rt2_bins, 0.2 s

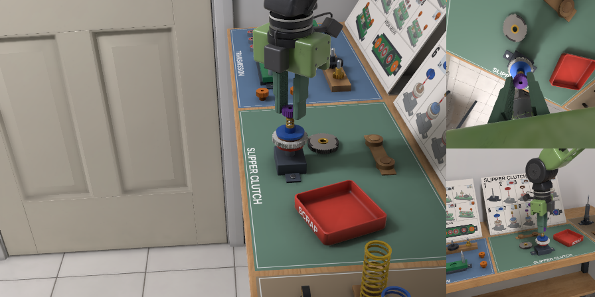R 950 116 96, 0 0 -100, 33 -94 0, 24. Camera 512 -548 534, 36 77 -53, 89 -46 -6

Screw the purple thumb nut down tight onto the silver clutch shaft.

0 128 128 128 128 128 127 159
